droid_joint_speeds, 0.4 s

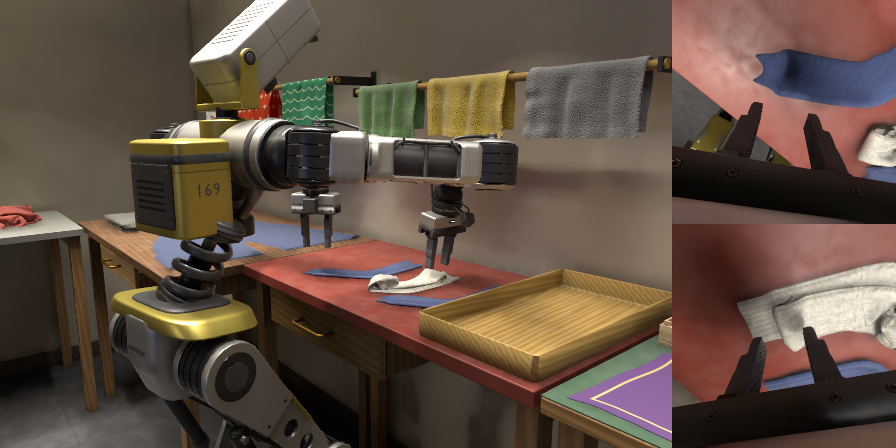R joints 85 45 -95 93 -89 73 -31, 484 -185 809, 3 17 -98, -98 20 0, 40. L joints 85 29 -90 121 -95 90 -66, 331 61 847, 0 0 -100, 38 -92 0, 45. Torso joints 326. Base. Camera -580 -852 1130, 72 67 -18, 68 -73 -2

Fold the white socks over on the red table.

[-0.10, -0.03, -0.03, -0.06, -0.06, -0.09, -0.03, 0.68, 0.00, 0.00, 0.00, 0.00, 0.00, 0.00, 0.00, 0.59, 0.000, 0.000, 0.000, 0.000]
